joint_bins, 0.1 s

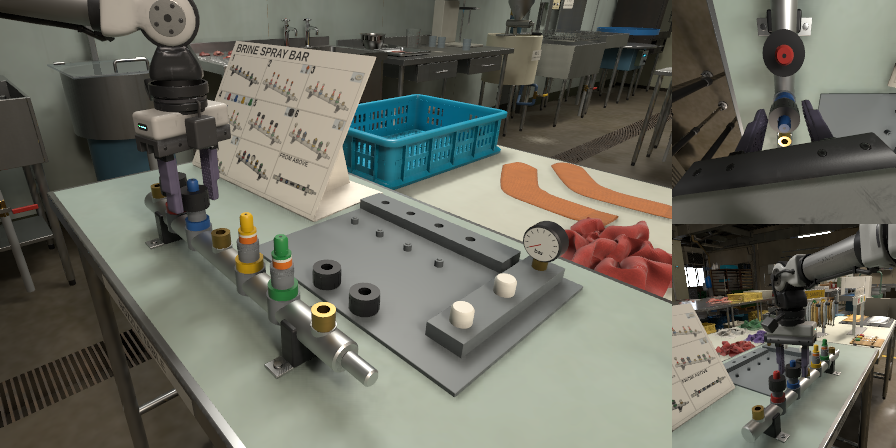R joints -90 103 93 127 81 81 -128, 580 172 109, -1 0 -100, 100 4 -1, 49. Torso joints 679. Base. Camera 262 -335 351, 70 56 -45, 63 -78 1

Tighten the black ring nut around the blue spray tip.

128 128 128 128 128 128 128 55 128 128 128 128
